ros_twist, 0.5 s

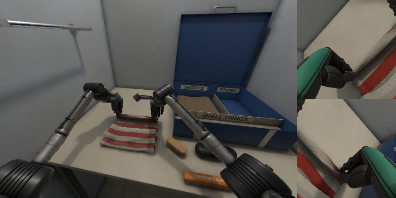R 694 -31 58, 1 1 -100, 100 10 1, 0, tips 16 36 125, 22 52 126, 2 50 125, -13 47 122, -28 49 109. L 725 172 55, 0 0 -100, -91 40 0, 0, tips 15 -38 125, 21 -53 126, 2 -50 125, -12 -47 121, -28 -49 109. Base. Head 0 15. Camera 213 0 444, 86 0 -50, 0 -100 0

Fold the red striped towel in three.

right_twist: {linear: {x: -0.046, y: 0.008, z: 0.037}, angular: {x: 0.00, y: 0.00, z: 0.00}}
right_gripper: {position: 0.000}
right_thumb: {thumb_x: 0.000, thumb_y: 0.000, thumb_z: 0.000}
right_index: {index_x: 0.000, index_y: 0.000, index_z: 0.000}
right_middle: {middle_x: 0.000, middle_y: 0.000, middle_z: 0.000}
right_ring: {ring_x: 0.000, ring_y: 0.000, ring_z: 0.000}
right_little: {little_x: 0.000, little_y: 0.000, little_z: 0.000}
left_twist: {linear: {x: -0.047, y: 0.005, z: 0.037}, angular: {x: 0.00, y: 0.00, z: 0.00}}
left_gripper: {position: 0.000}
left_thumb: {thumb_x: 0.000, thumb_y: 0.000, thumb_z: 0.000}
left_index: {index_x: 0.000, index_y: 0.000, index_z: 0.000}
left_middle: {middle_x: 0.000, middle_y: 0.000, middle_z: 0.000}
left_ring: {ring_x: 0.000, ring_y: 0.000, ring_z: 0.000}
left_little: {little_x: 0.000, little_y: 0.000, little_z: 0.000}
cmd_vel: {linear: {x: 0.000, y: 0.000}, angular: {z: 0.000}}
head: {pan: 0.00, tilt: 0.00}
